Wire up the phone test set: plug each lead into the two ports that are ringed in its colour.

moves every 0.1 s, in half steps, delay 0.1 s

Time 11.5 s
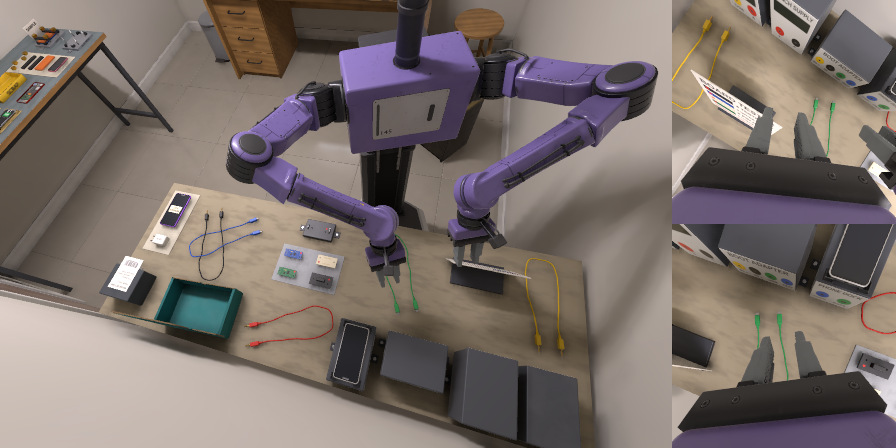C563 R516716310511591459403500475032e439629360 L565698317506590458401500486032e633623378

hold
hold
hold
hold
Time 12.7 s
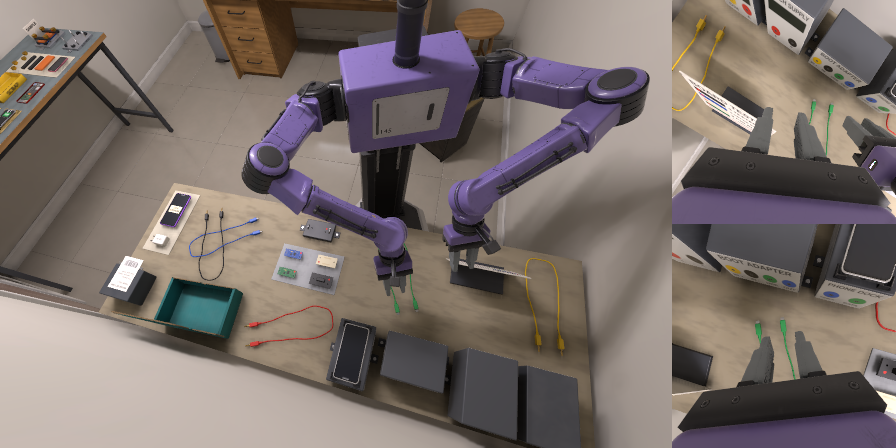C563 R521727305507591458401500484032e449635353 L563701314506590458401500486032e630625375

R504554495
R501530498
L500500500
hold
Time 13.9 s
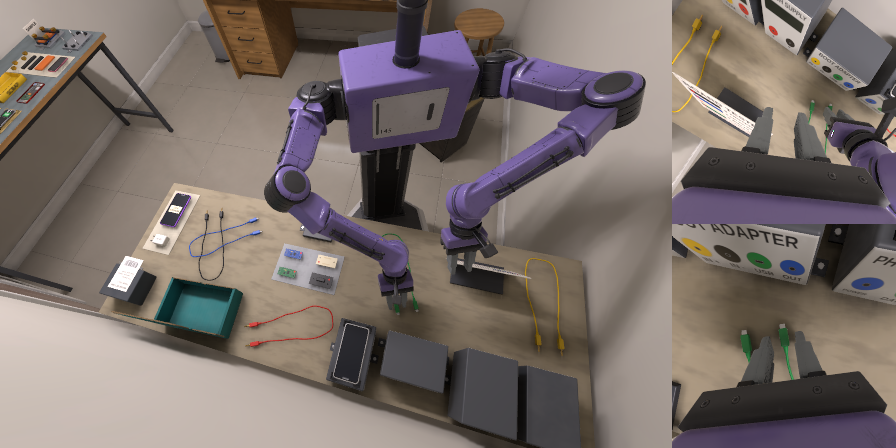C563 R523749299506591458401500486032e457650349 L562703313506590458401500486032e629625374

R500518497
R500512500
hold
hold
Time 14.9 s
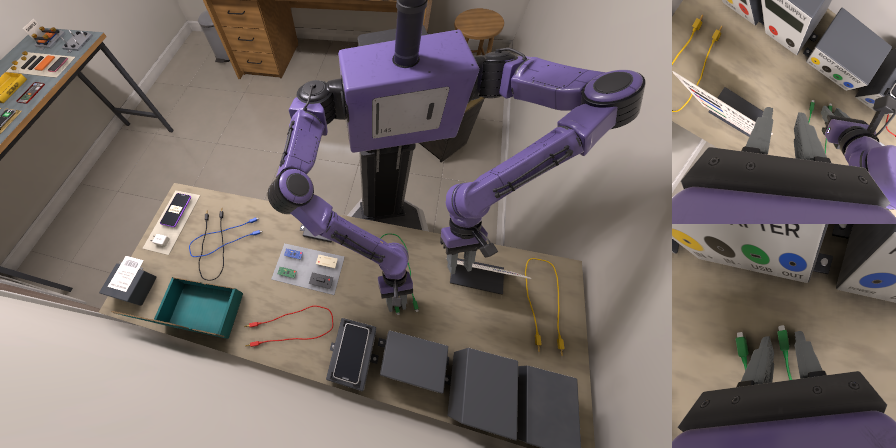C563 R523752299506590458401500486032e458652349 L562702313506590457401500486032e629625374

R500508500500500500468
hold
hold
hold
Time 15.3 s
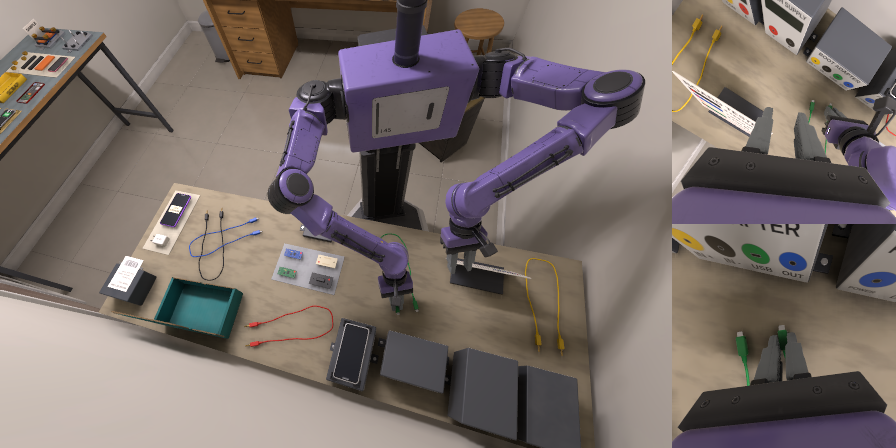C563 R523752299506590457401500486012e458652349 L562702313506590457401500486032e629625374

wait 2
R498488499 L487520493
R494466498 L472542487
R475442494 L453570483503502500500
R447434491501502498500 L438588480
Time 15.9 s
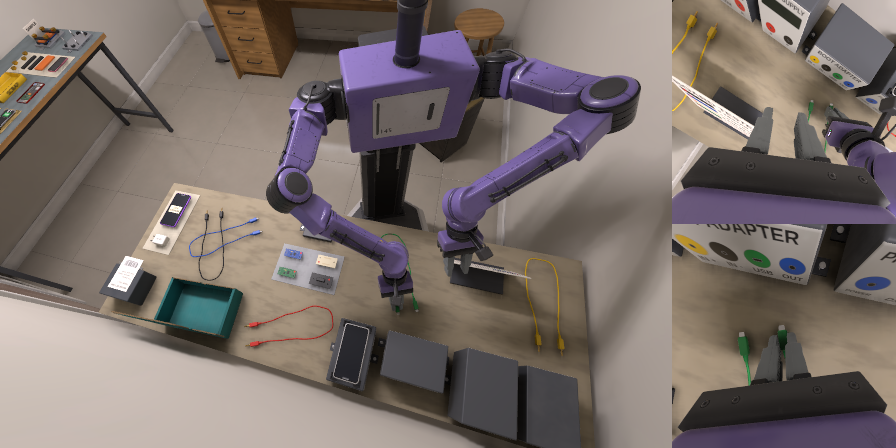C563 R522747299506590458401500486012e456649349 L558708311506591458401500486032e625628371

R417448489 L428600480500504500500
R396468487500504500500 L424606479500504500500
R387486485 L425606478500506500500
R393492484 L429600479
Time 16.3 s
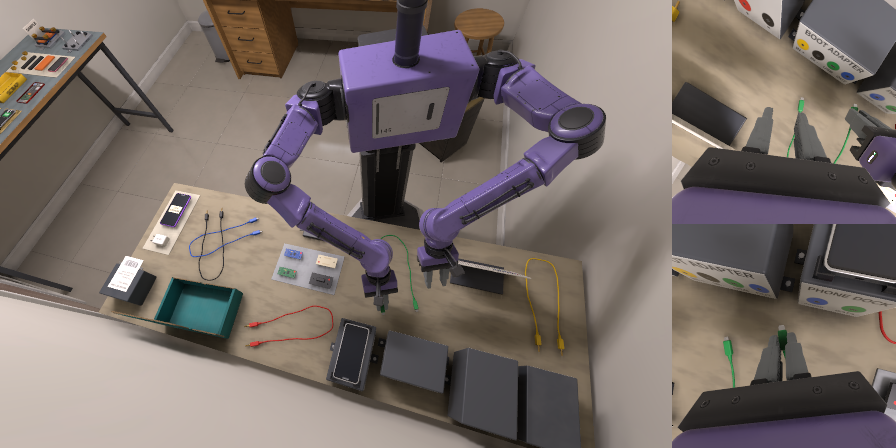C563 R506740297506590457401501487012e442644354 L546726308505591459401501488032e611639363

R412496488500502500500 L443582483499504502500
R439496493 L457560488
R465498497 L477534494
hold
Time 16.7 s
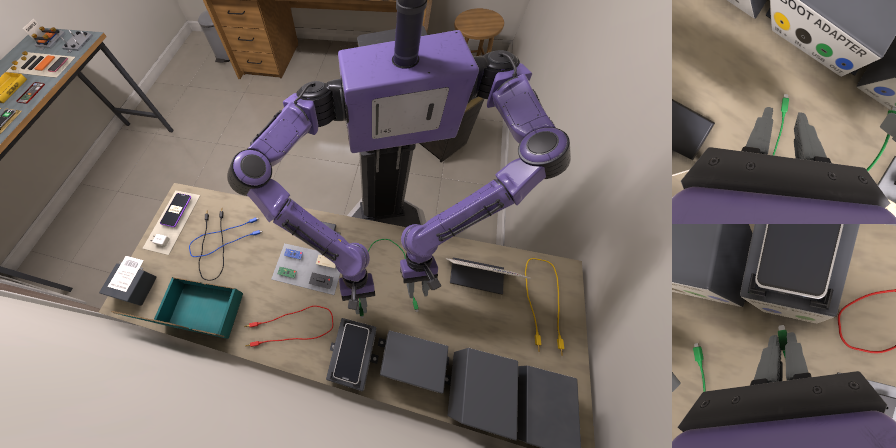C563 R494740295506590458401501488012e435643358 L538737305505591459401500490032e603647361

L498504499
hold
L500500500
L500502500
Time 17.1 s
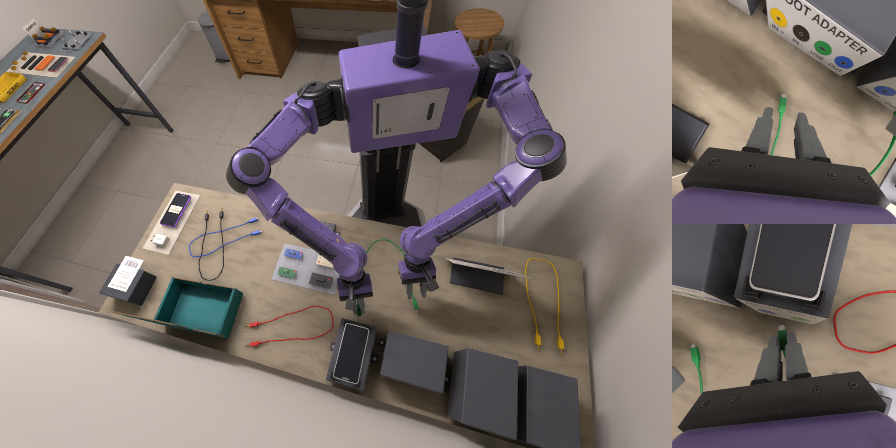C563 R493740295506590457401501488012e434643359 L537738305504591458401500490032e602649361

L501516498500498500500
L502532494500496500500
L504548491498494499500
R500500500 L504554488498494499500
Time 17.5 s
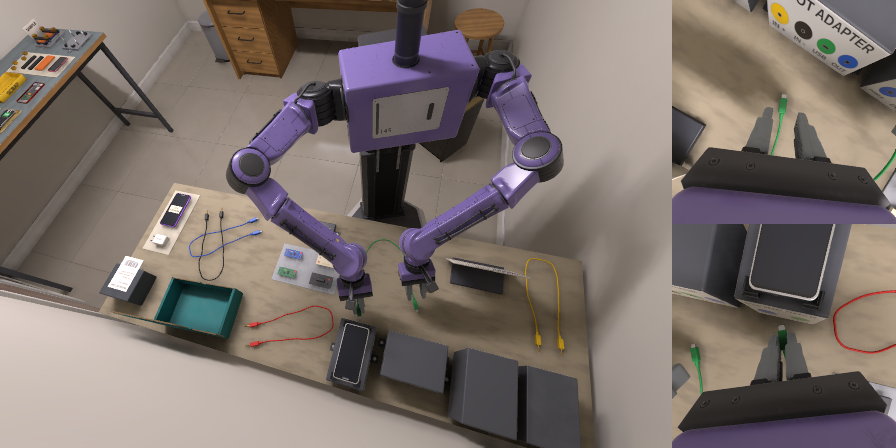C563 R493740295506590457401501488012e434643359 L538742304505591458401500488032e600652360

L503550482
L503544482
L503534485
L501526491
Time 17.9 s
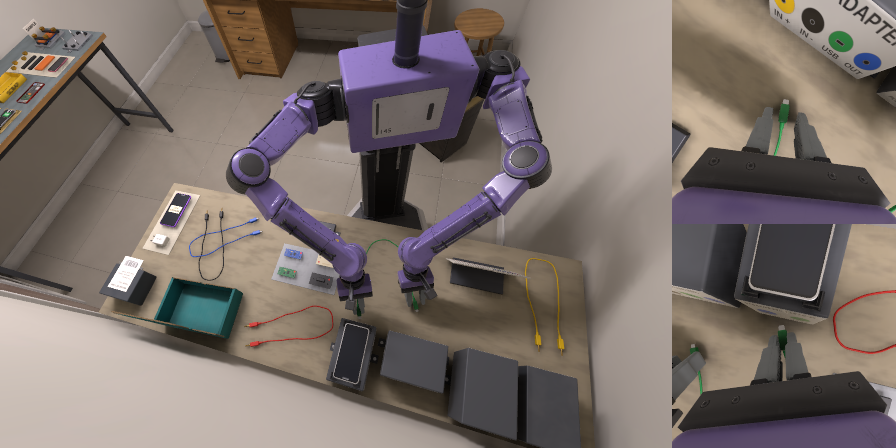C563 R493740295506590457401501488012e434643359 L538751301506591458401500486032e597658360

hold
L501506498
hold
hold
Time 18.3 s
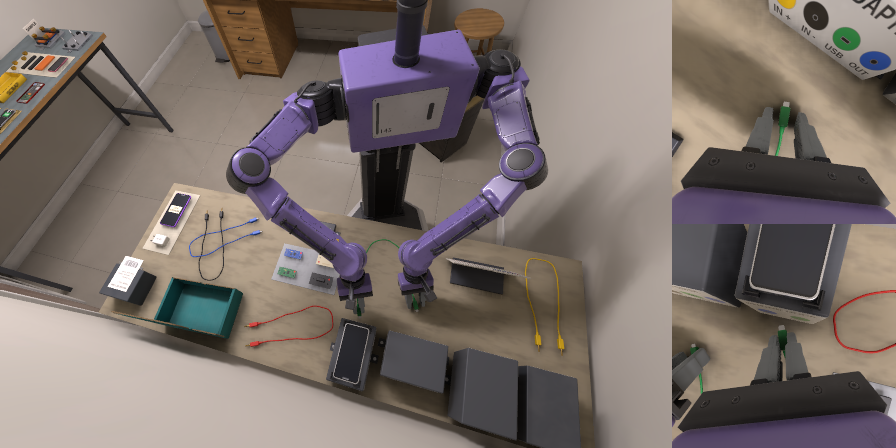C563 R493740295506590457401501488012e434643359 L538752301506591458401500486032e597659361

hold
L501504498500500500468
hold
hold
hold
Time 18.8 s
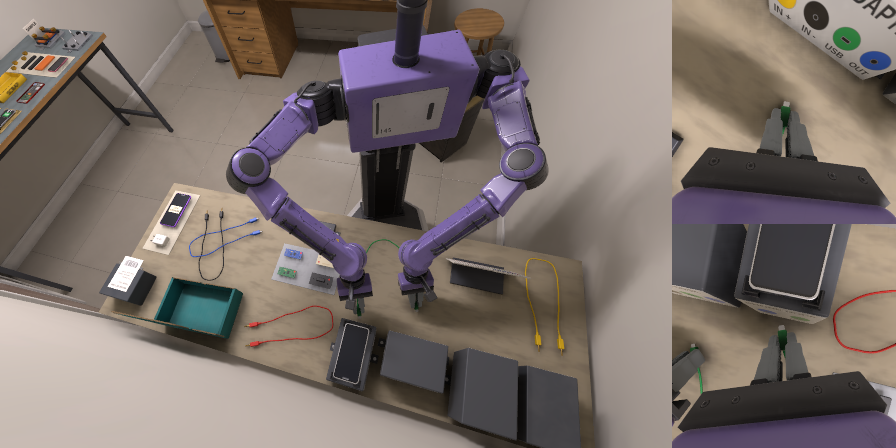C563 R493740295506590457401501488012e434643359 L538752301506591458401500486012e597659361

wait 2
R500482500502502501500 L500480500
R500462503502504501500 L502452501
R500434510502510501500 L503412510500504500500
R498416520502518501500 L507388525500508500500
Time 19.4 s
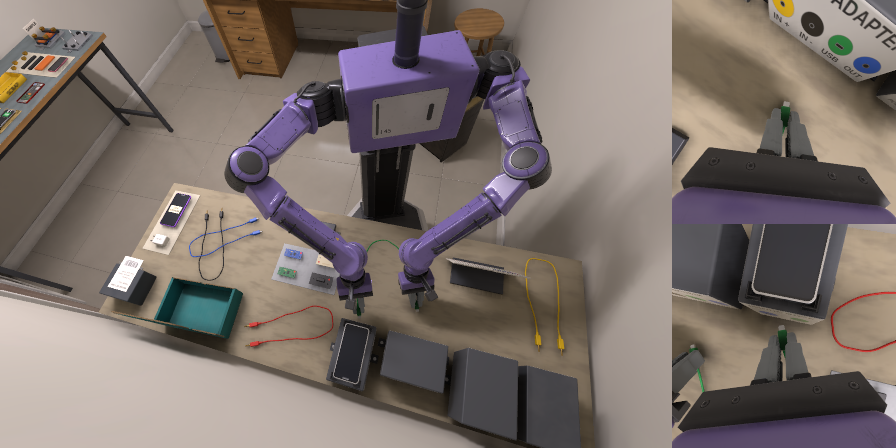C563 R493735295504591458400500490012e433640360 L538746301506590458401500487012e599654360

R498406526502524501500 L511378540500516500500
R497410528502526501500 L515384551500520500500
R499426522502522501500 L515406548501520498500
R498446516502516501500 L512432541501516498500
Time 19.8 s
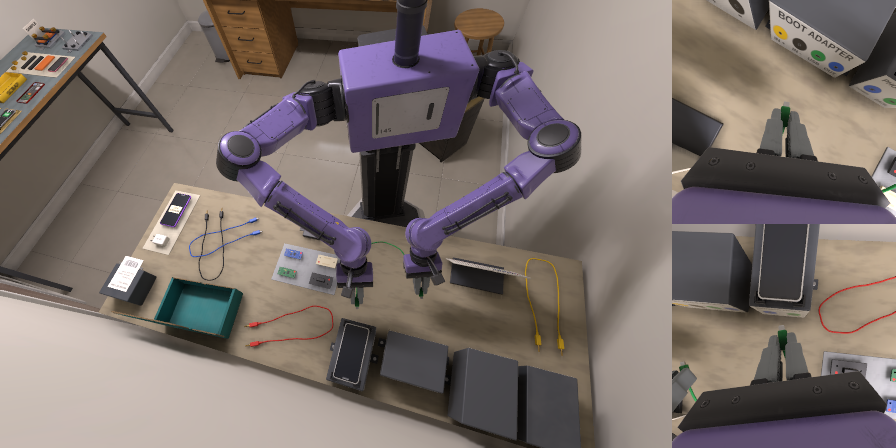C563 R493719300498591458400500504012e431632364 L541726309501590457400500497012e609640363

R499470509 L507462525
hold
R499498502500502500500
hold
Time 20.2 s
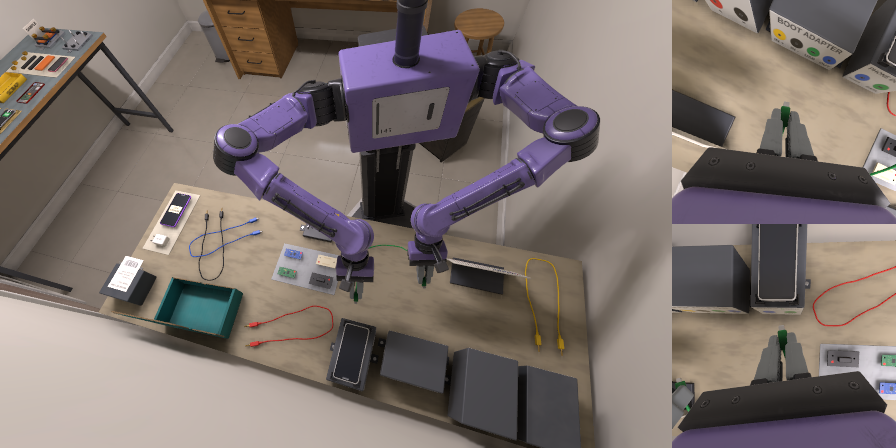C563 R493715301496591459400500508012e430630365 L541721312500590457400501501012e612637364

hold
B501500499
B509500489
B521499473
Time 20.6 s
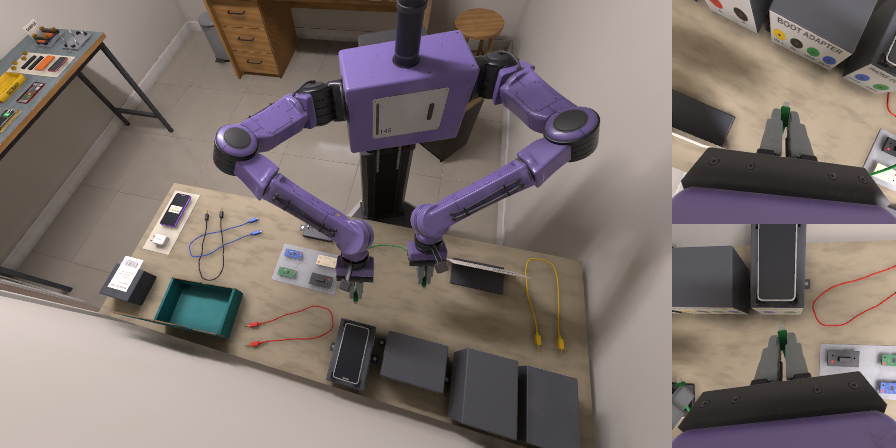C563 R492715301496591459400500509012e430630365 L541721311500590457400501501012e612637364

L498502496 B532499458
B534499456
B526499467
hold
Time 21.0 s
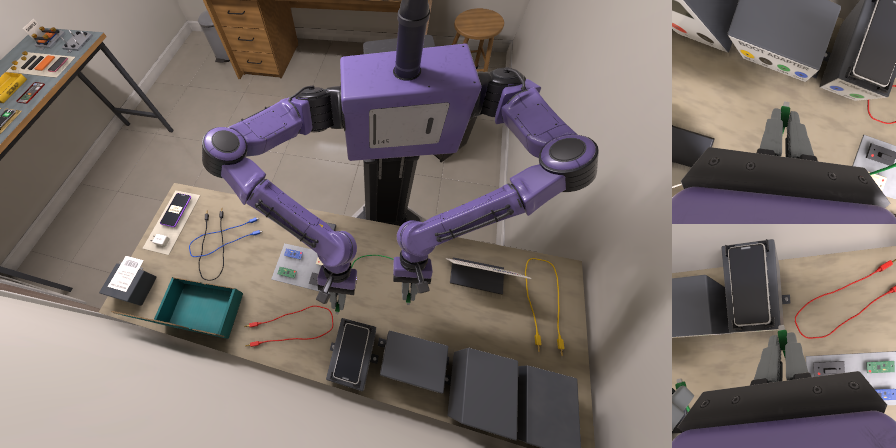C563 R476717292492591460402500520012e422630364 L526722296495591458401501513012e602637341

hold
hold
L506492512
hold
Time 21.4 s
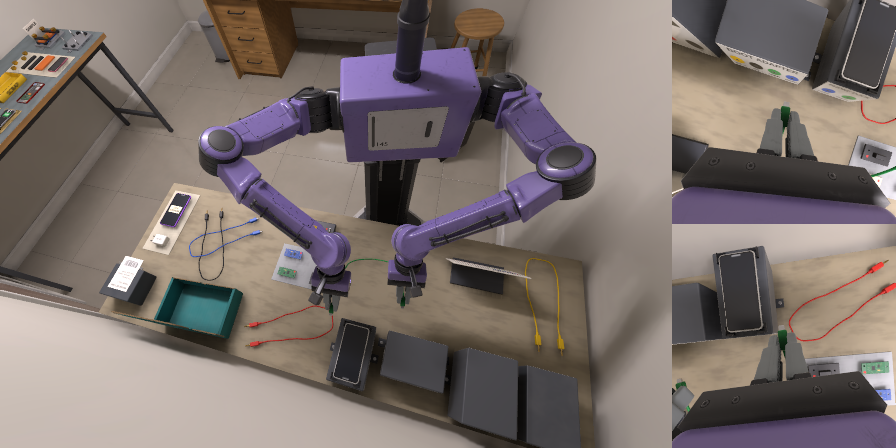C563 R476715294491591459402500521012e422630364 L526720299495590457401500513012e602636341

hold
hold
hold
hold
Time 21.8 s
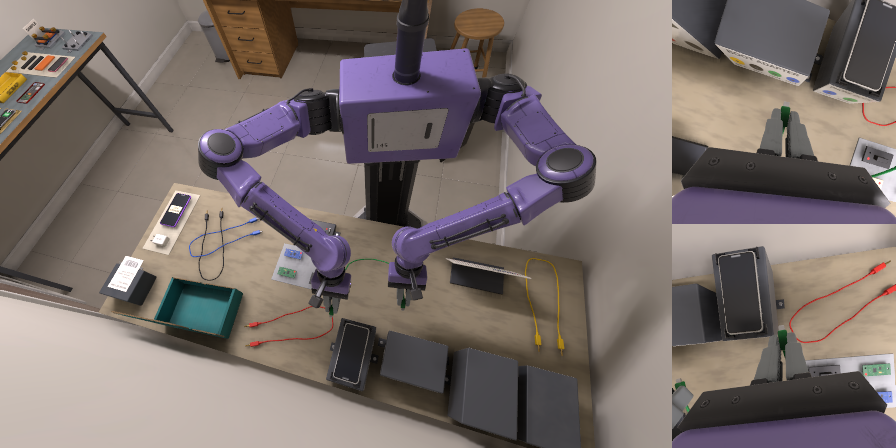C563 R476716293491591460402500520012e422630364 L526721297495591458401501513012e602637341

hold
hold
hold
R515502506500502500500 L514500491500506500500
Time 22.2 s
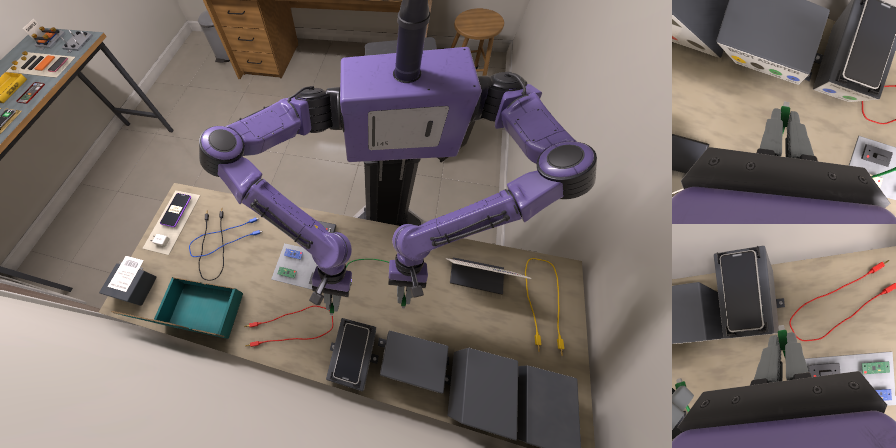C563 R476715293491591459402500520012e422630364 L526721298495590458401501513012e602637341

R538498520500506500500 L531498488499514502500
R565498532500508500500 L550496479499520502500
R581502538500510500500 L556498474499522502500
R573526533500508500500 L551500470502518501500
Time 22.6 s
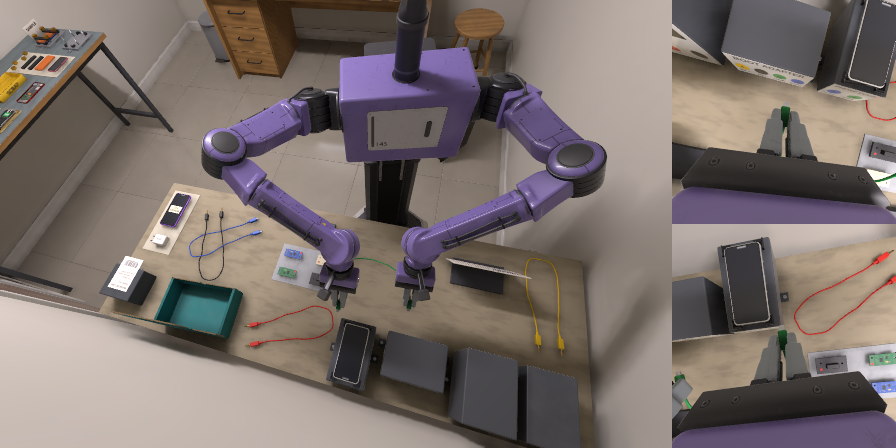C563 R483715296490591460403500524012e425629362 L531721295491590458402500521012e607637342

R550550523500506500500 L539500474
R523558512 L522500484503504500500
R508550506 L509500491
R500530503 L501500498501500498500
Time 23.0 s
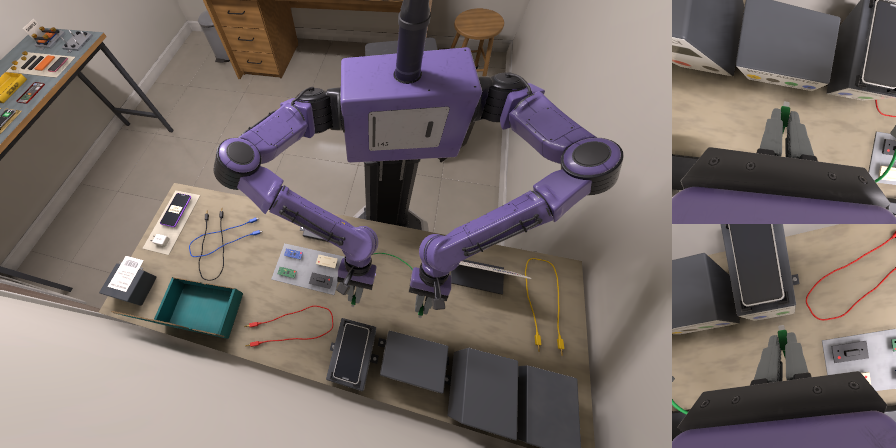C563 R491724300488591460404499527012e433632355 L537721291488591460404500527012e615637343

hold
hold
hold
hold
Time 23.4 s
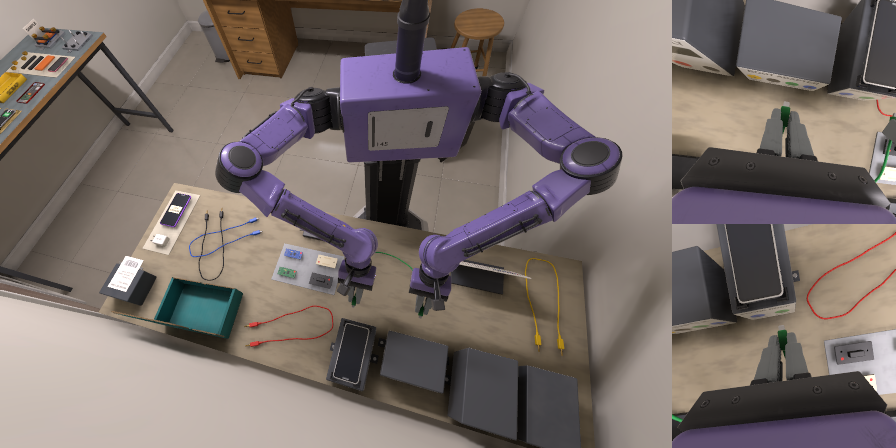C563 R491726300488591460404500527012e433633355 L537721291489591460404500527012e614637343

R497516488498500499500
R492534474
R489552467
R490558466497500500500 L501500498
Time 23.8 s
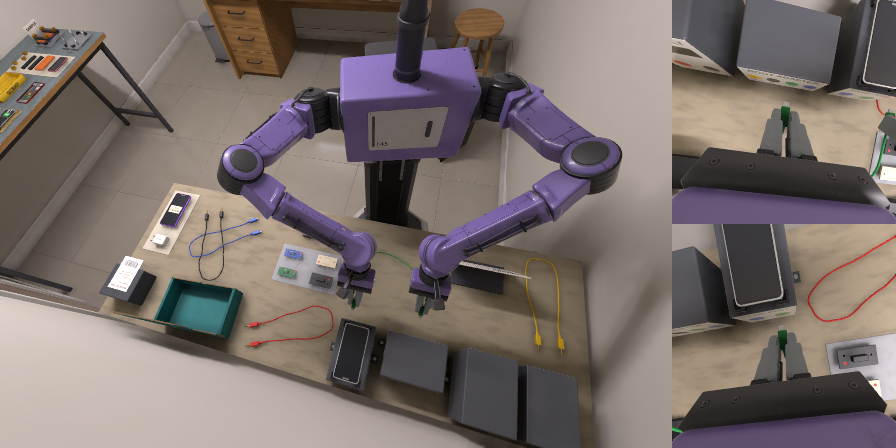C563 R490729298489591459404500527012e433635354 L537721291489591460404500527012e614637343

R495562476
R497560488
R499548494
R497536493
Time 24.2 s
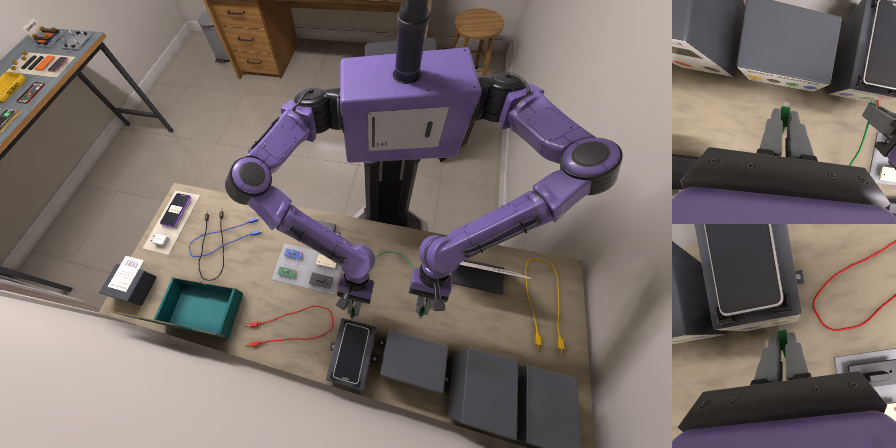C563 R489741294488590459404500527012e436642350 L537721291489591460404500527012e614637343

R497520490
R497510488
R497502488
R495500486
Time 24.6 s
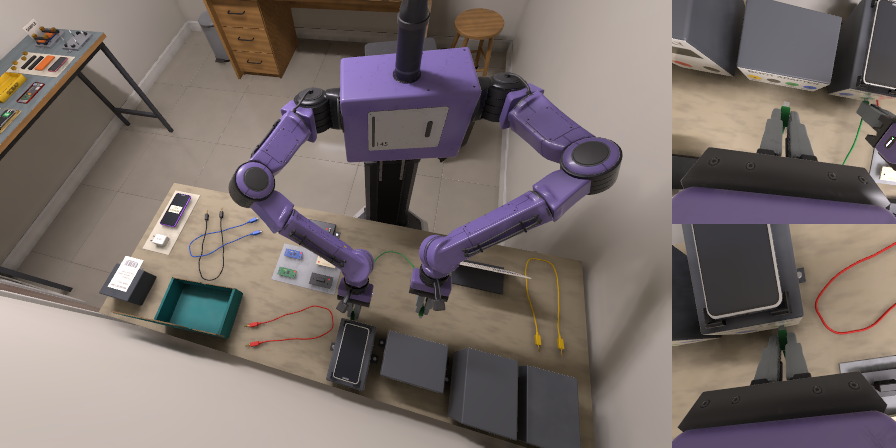C563 R489743293489590458404500527012e437644350 L537721291489591460404500527012e614637343

R494500484
R494500481
R494500481
hold
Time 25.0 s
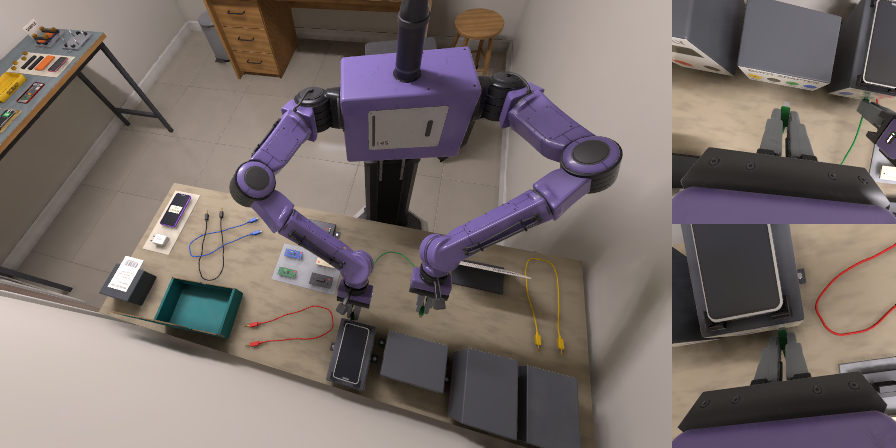C563 R489743292489591460404500527012e437644350 L538721291488591460404500527012e614637343

hold
hold
hold
R494500478
R491500471
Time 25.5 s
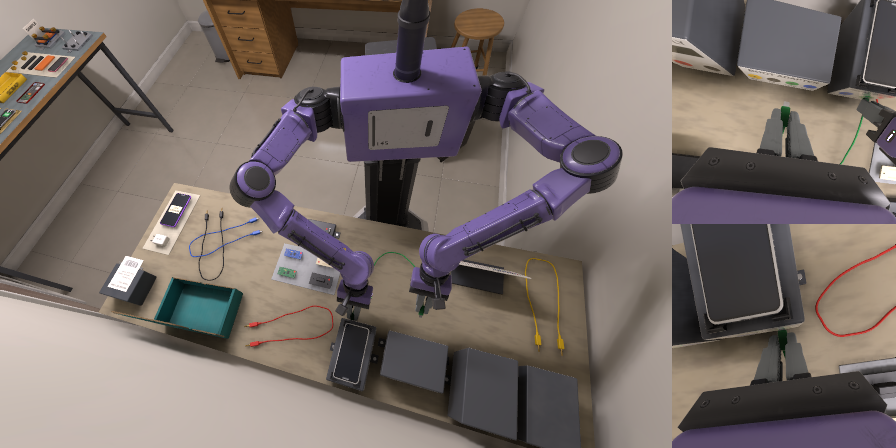C563 R489743292489591460404500527012e437644350 L537721291489591460404500527012e614637343

R490500466
R490502463
R488502462
R490502463
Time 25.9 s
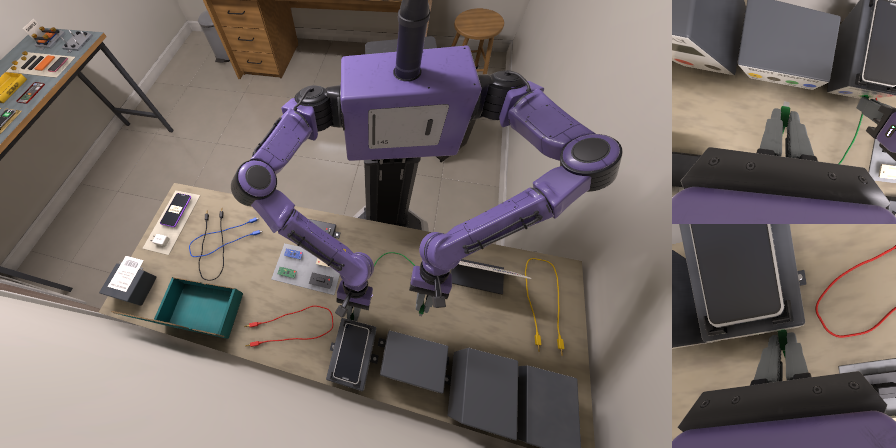C563 R488743291489591461404500527012e437645350 L538720292488591459404500527012e614637343

R493502475
R495502489
R497508490503500500500
hold
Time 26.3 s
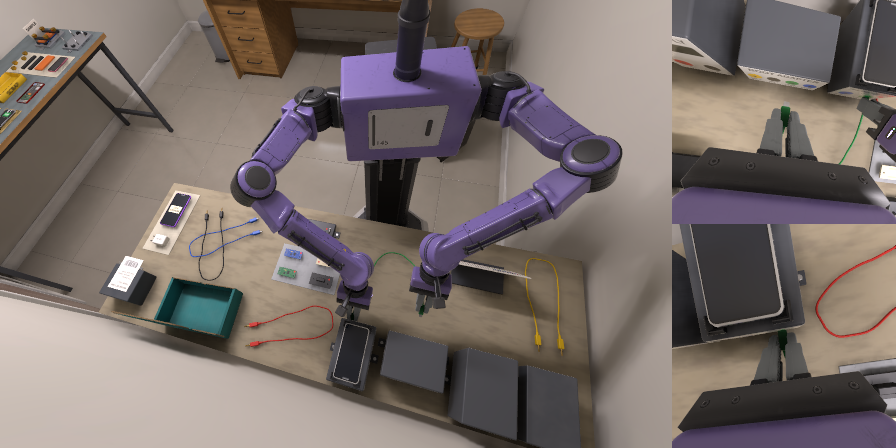C563 R488743291489591460404500527012e437644350 L537721291489591460404500527012e614637343

hold
hold
hold
R499508492494500501500
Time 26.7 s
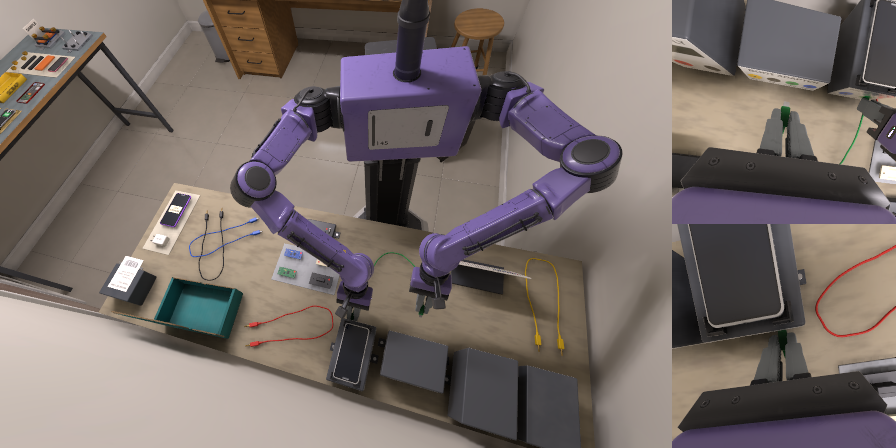C563 R488743291489592462404500527012e437645349 L538720291489591459404500527012e614637343

R501508496492498501500
hold
R501506496
hold
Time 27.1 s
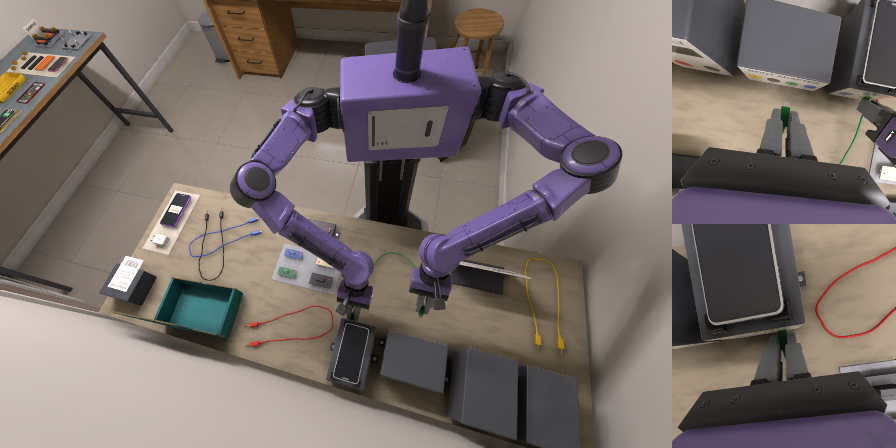C563 R488743291488590459404500527012e437644350 L537721291489591460404500527012e614637343

hold
R501506496498500499520
hold
hold
R500498500500498500500
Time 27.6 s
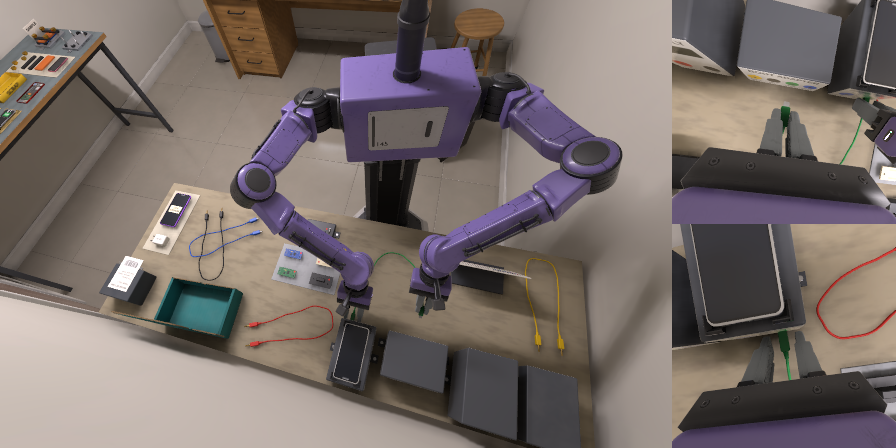C563 R489744291489590458404500527032e437645350 L537721291489591460404500527012e614637343

R501486506 L497502500
R501466508 L490510497
R502438514 L485518494
R503410520 L480522493
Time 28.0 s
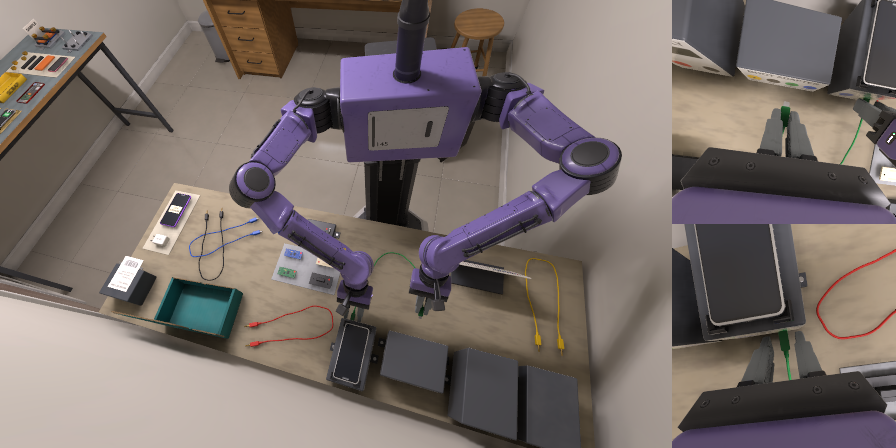C563 R489741291489590458403500526032e436642351 L537722290489591460404500527012e613638343

R504392522 L482520494
R504384522503502500500 L485516497
R502396518 L490510497
R501416513 L494506498
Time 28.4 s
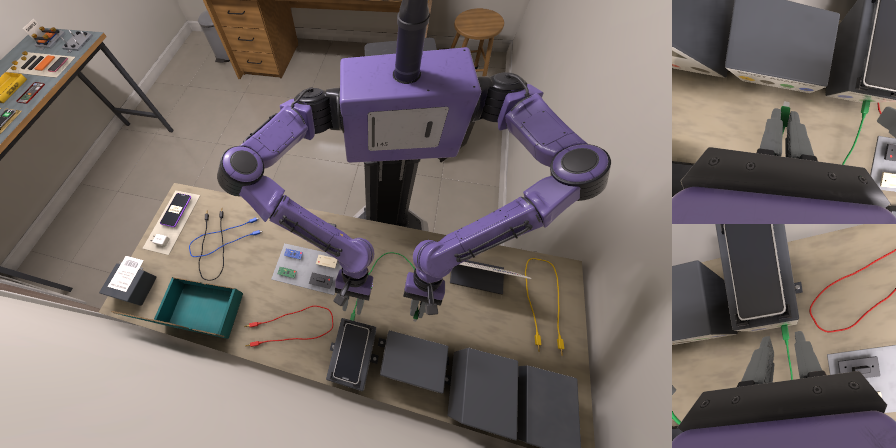C563 R489723295489590458404501526032e432631356 L534725289489591460404500527012e610640342

R500446507
R500472503
hold
hold
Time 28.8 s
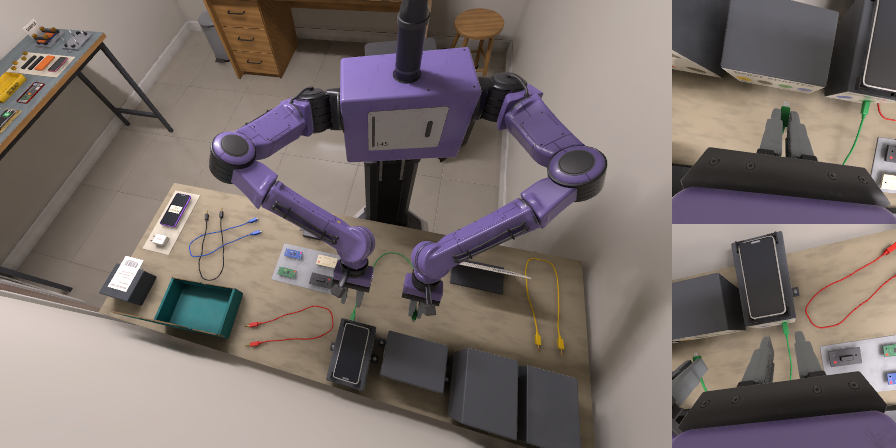C563 R489714296489591459404501527032e430628358 L533726289489591460404500527012e609641341

hold
L498514486
L495532472
L492550463499498502500
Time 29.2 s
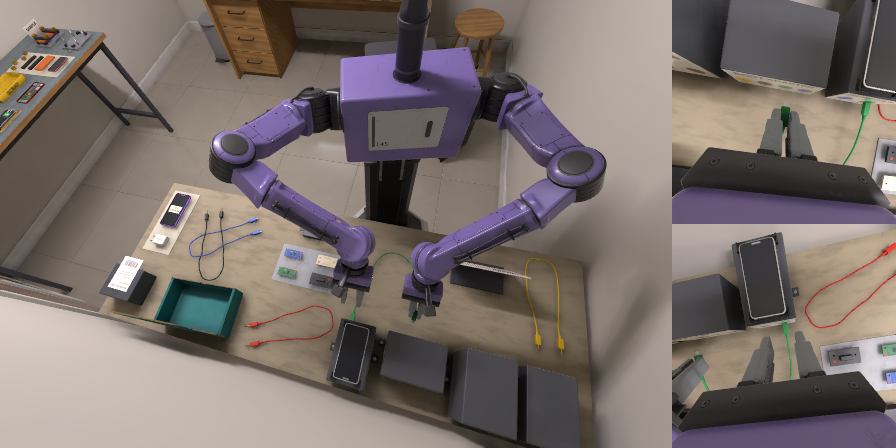C563 R489714296489591459404500527032e430628358 L533727288489591460404500527012e609641341

L491558464
L494562474497500500500
L496560485
L497550493
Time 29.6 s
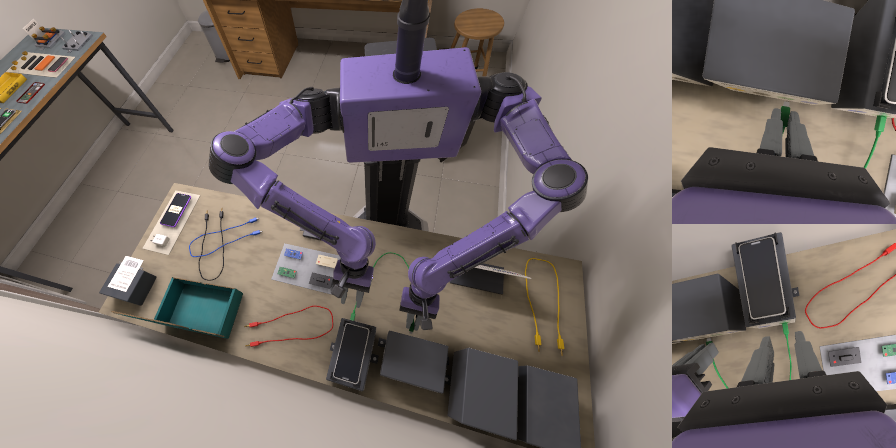C563 R489714296489591459404500527032e430628358 L532737282489591459404500527012e605648340

L499536494
L497520493
L498508489
L497502488
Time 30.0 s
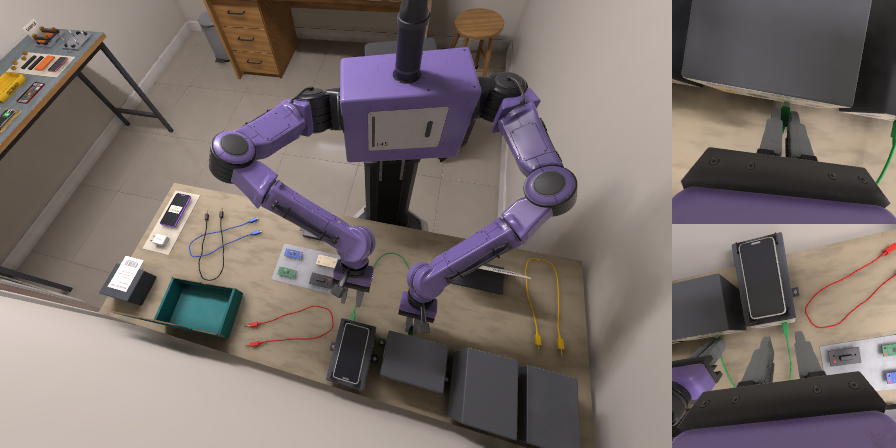C563 R489714296489591459404500527032e430628358 L531743281489590459404500527012e602653339

L496500485
L496500482
L495500479
hold
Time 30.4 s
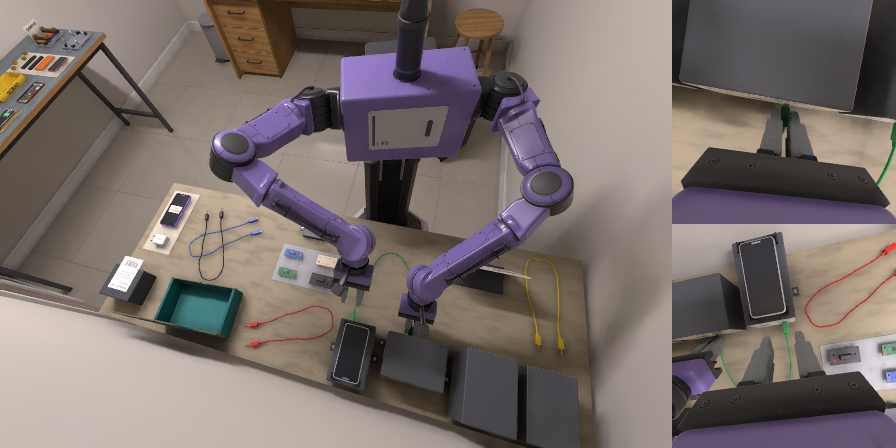C563 R489713297489590459404500527032e430628358 L531743280489591460404500527012e601654339

hold
hold
hold
hold
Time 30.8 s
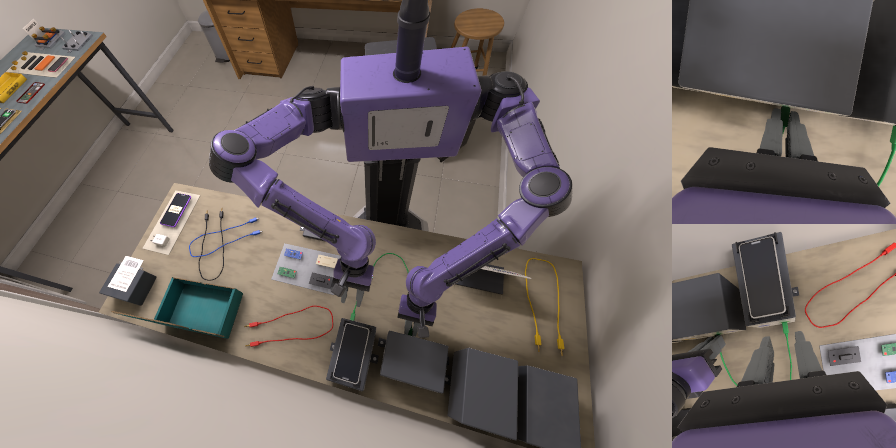C563 R489714297489591459404500527032e430628358 L531743279489591460404500527012e600654339

L496500482
L494500474
L492500467
L491500461
hold
